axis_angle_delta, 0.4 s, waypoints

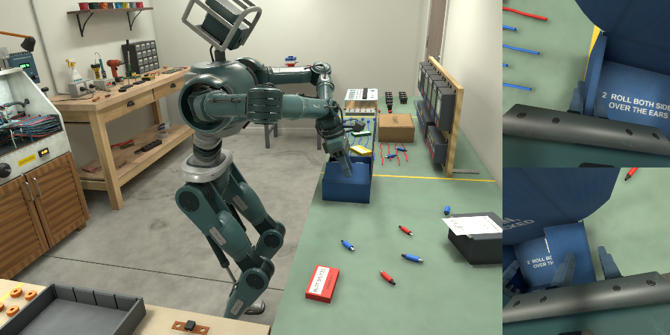R 479 -161 117, 34 -2 -94, -4 -100 0, 42. L 490 70 21, 49 -1 -87, -3 -100 0, 9. Base. Camera 515 -1284 607, -28 88 -39, 96 27 -8

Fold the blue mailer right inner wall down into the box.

right position: 0.6 1.1 -3.2; rotation: -0.04 -1.00 0.01 10.0; gripper: 6.4
left position: 0.0 -0.1 -0.4; rotation: -0.17 -0.88 -0.44 0.8; gripper: 0.8
base: 0.0 0.0 0.0
